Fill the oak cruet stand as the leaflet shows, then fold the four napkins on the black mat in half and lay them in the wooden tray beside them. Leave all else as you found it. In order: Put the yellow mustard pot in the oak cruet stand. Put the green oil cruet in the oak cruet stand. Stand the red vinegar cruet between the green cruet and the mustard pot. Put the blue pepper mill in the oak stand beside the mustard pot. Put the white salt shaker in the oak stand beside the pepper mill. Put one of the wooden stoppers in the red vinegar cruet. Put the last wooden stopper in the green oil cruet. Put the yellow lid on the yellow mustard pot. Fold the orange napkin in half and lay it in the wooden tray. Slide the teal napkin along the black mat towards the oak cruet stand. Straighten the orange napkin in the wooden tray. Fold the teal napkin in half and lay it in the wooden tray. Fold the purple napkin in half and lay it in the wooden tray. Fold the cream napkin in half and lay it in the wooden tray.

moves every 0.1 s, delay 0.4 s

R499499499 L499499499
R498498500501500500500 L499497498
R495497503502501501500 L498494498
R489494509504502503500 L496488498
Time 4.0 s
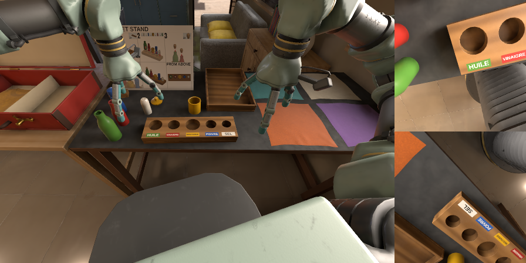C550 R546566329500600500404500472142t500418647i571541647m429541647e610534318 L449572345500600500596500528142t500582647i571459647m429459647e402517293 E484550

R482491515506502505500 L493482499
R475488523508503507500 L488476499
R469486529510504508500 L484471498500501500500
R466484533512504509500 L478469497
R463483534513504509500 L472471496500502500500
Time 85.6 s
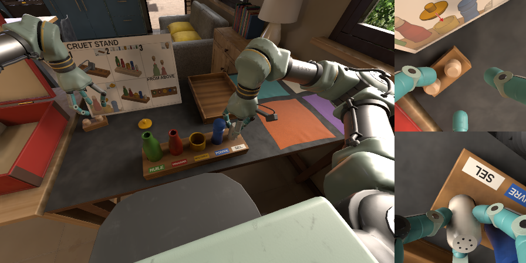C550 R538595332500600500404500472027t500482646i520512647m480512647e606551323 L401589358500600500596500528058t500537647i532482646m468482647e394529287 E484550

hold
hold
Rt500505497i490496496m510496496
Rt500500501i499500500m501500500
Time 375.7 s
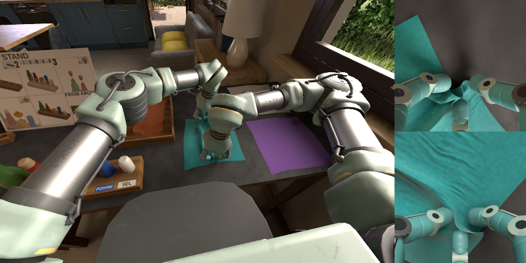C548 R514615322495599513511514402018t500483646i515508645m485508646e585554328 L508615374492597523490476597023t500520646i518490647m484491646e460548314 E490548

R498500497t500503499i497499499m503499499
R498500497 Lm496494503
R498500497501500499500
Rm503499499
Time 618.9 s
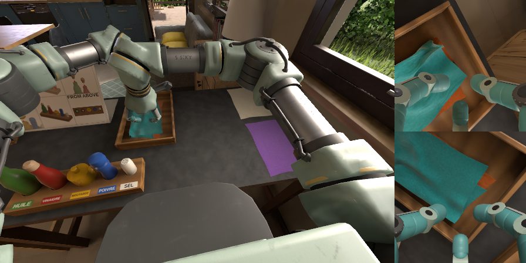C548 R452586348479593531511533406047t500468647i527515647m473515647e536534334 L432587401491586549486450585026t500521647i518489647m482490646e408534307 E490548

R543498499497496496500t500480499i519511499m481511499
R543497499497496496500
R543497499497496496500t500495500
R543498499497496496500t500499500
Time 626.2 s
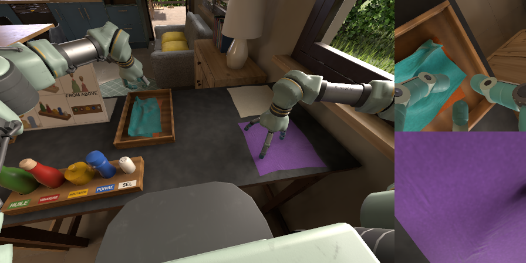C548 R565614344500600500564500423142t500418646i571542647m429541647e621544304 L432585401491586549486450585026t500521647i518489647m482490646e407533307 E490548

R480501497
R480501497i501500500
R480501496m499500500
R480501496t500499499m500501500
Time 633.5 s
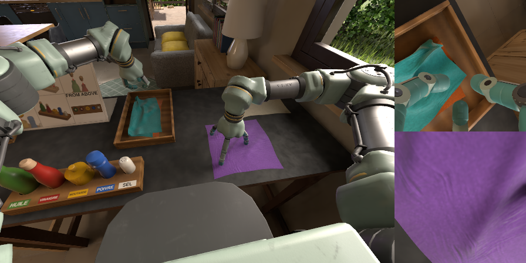C548 R526614336500600500564500423142t500418646i571541646m429541647e593544327 L432585401491586549486450585026t500521647i518489647m482490646e407533307 E490548

R479501504500501499500m499499500
R480501507
R481501509500501499500t500499500i499499501
R482500510
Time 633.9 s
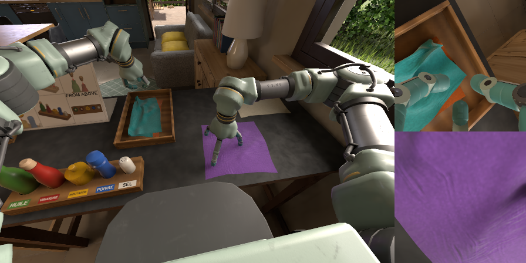C548 R519614336500600500562500421142t500418646i572541646m429540647e588545329 L432584401491586549486450585026t500521647i518489647m482490646e407533307 E490548

R482500510500501500500
R483501510m501498500
R484501509t500497500m501499501
R488501507t500496499
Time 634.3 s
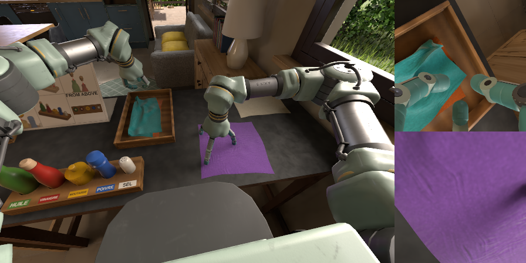C548 R514614338500600500561500421142t500420647i571541646m428541646e582545332 L432584401491586549486450585026t500521647i518489647m482490646e407533307 E490548

R491501505i499499500m501499501
Rm502499500
hold
Rt500497499
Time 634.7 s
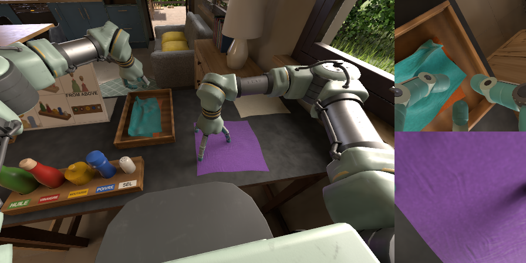C548 R509614341500600500560500420142t500420648i571541647m428540646e577545333 L432584401491586549486450585026t500521647i518489647m482490646e407533307 E490548

hold
R499500499
Rt500501500
Rt500510501i491495501m509495501 Lt500508500i507496500m493496500
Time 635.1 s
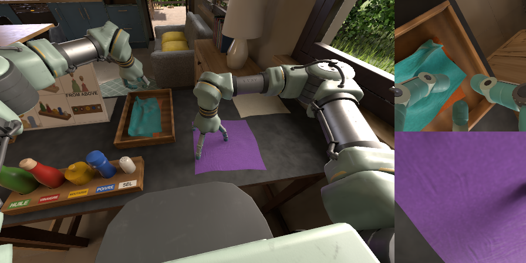C548 R507614342500600500560500420142t500416646i572542646m429541646e576545334 L432585401491586549486450585026t500521647i518489647m482490646e407533307 E490548

R500499499t500514501i488493501m512493501 L502499498t500517500i515492500m485491500
R500497498 L505498497t500523500i521488500m479488500
R501496498t500511500i490494500m511494500 L509497496
R502493497500501500500t500508500i490494500m510494500 L513497495499500500500
R502490497t500507500i490494500m510494500 L517497493
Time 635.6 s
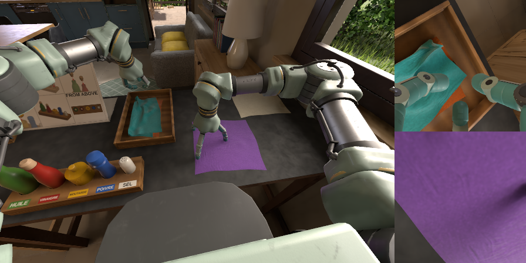C548 R507614342500600500560500420138t500422647i566538647m434538646e576545333 L432585401491586549486450585039t500528647i524486647m477487646e407533307 E490548

R503488497500502500500t500506500i490494500m511494500 L520497492i501499500
R504488497t500506500i490494500m511494500 L523497491499500500500
R505489496501503500500t500507500i490494500m510494500 L525497491
R507490495501504500500t500508500i496497500m504497500 L528498491499500499500
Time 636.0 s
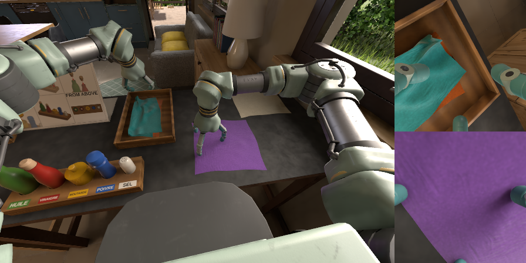C548 R508612342500600500560500420111t500434647i553531647m447531647e577544333 L436584400491587549486450586075t500545647i539477647m461477646e409532307 E490548

R509491493501505500500t500509500i496497500m504497500 L532499490498501499500
R510492491501507500500t500509500i497498500 L535501490
R511493490501508500500t500509500 L537502489498501500500
R512494490502508500500t500501499i494497499m506497499 L539503489498501500500
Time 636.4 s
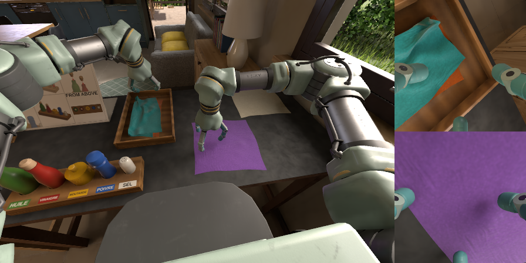C548 R509609341500600500558500418088t500442647i543525647m458524647e578542332 L443584397491587548485451586075t500545647i540477647m460477646e412530308 E490548

R513494490502508500500t500502500i499500500m501500500 L539502489498501500500
R513495489502508501500t500503500i496498500m504498500 L539502489498501500500
R513495489501509501500t500504500i502501500m498501500 L539502489498501500500
R513495489501509501500t500502500 L539503488498501500500
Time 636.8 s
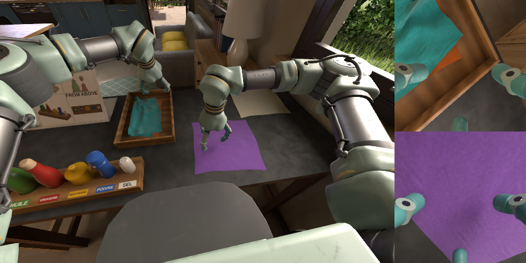C548 R513607338500600502551501414077t500452647i540523647m460522646e582541331 L455585394492588546486453587075t500545647i540477647m460477646e417529310 E490548

R513495489501509500500 L539503488498501500500
R513494489502508500500m499501500 L539503489498501500500
R512494489502508500500 L538503489498501500500
R512495490502509501500 L539503489498502500500
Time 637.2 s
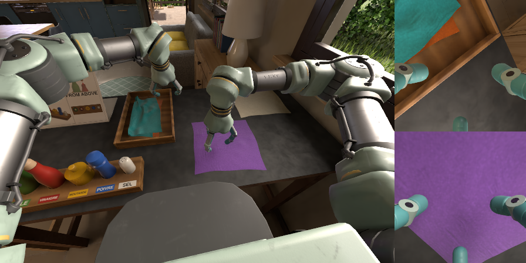C548 R517606335499600503542503409074t500454647i539522646m461522646e587541329 L468586391493589544487455588075t500545647i540477647m460477646e425529312 E490548

R511495490501508501500 L539503488
R511496490501508501500 L539503489498502499500
R509497490501507500500 L538503489
R508498491502507500500 L538503489498501499500
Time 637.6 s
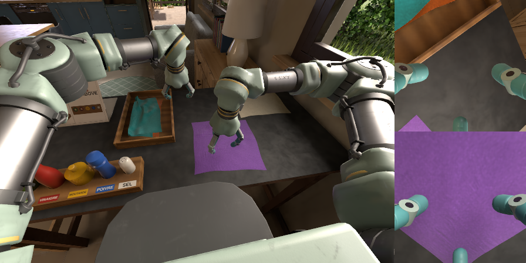C548 R521604332499600506533505406076t500454647i540523646m460523646e591541327 L481587388493590542488457590075t500545647i540477647m460477646e434529314 E490548

R506499492501506500500 L537504488498501500500
R505500492501505500500 L536505489498501500500
R505501493501505500500 L534508489
R505501493502505500500 L532510489499501499500
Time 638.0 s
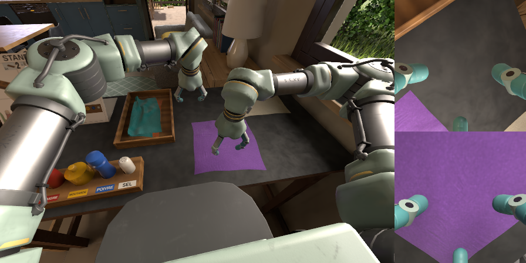C548 R524604330499600507525507403076t500454647i540523646m460523646e595541325 L493589385494591540490459591075t500545647i540477647m460477646e443530315 E490548

R505501493502505500500 L530513489498502499500
R504501492501505500500 L528514489
R504501492501505500500 L528516489498502499500
R504501493501505500500 L527516489
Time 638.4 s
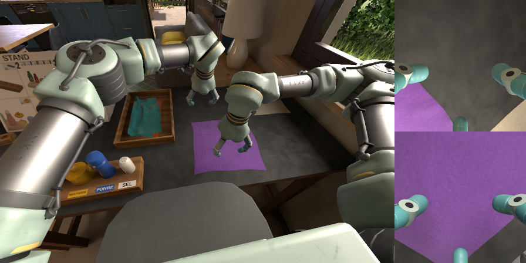C548 R526604328499600509519509402076t500454647i540523646m460523646e596542325 L505591382495592539490461592075t500545647i540477647m460477646e453532315 E490548

R504501493502504500500 L527516490499501500500
R504501493501504501500 L526516490498501500500
R504501493501504501500 L525515490498502499500
R504501494501504500500 L521513491
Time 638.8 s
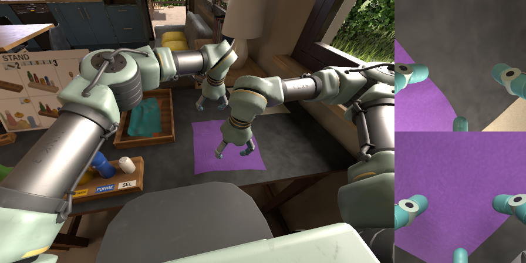C548 R528605326499600510514510401076t500454647i540523646m460523646e598543324 L514597379496593537492463593075t500545647i540477647m460477646e460535315 E490548

R503500495501503500500 L516510492
L511507494
R501499497 L506504496
R500499498500501500500
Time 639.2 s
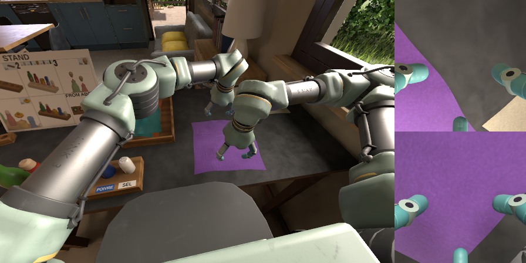C548 R529606324499599511509511401076t500454647i540523646m460523646e599544323 L523602377497594535493465594075t500545647i540477647m460477646e468540314 E490548

hold
hold
hold
hold
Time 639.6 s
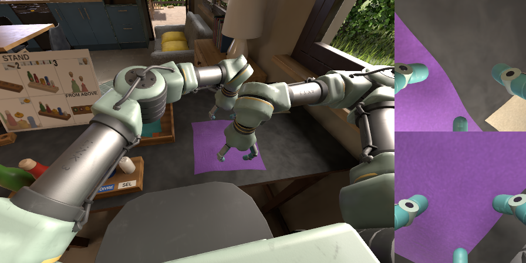C548 R530606323499599512508512401076t500454647i540523646m460523646e600544323 L526604375498594535494465594075t500545647i540477647m460477646e471541313 E490548

hold
R498499498 L497498498
R497499498
hold
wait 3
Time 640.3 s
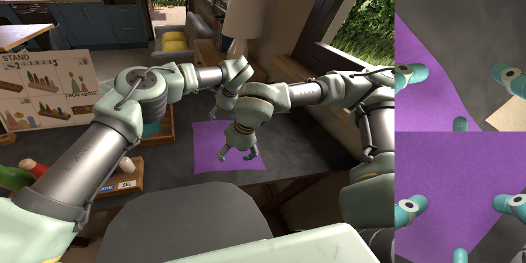C548 R530606323499599512507512401076t500454647i540523646m460523646e599544323 L526605375498594535493465594075t500545647i540477647m460477646e470541313 E490548

R499500499 L499500498
R499501499 L499501498
R500503499 L499504498
R500505499 L499505499
R500507499 L499507499
R500507499 L499507499
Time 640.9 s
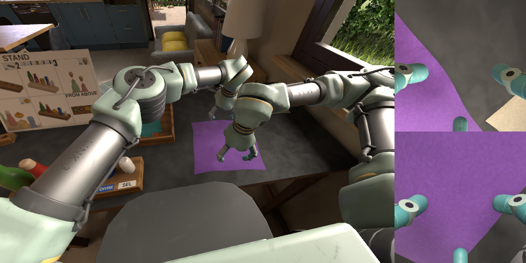C548 R529606323499599512507512401076t500454647i540523646m460523646e599544323 L525605375498594535493465594075t500545647i540477647m460477646e470541313 E490548

R500508499 L499507498
R500508499 L499507498
R500508499 L499507498
R500508499 L499508498
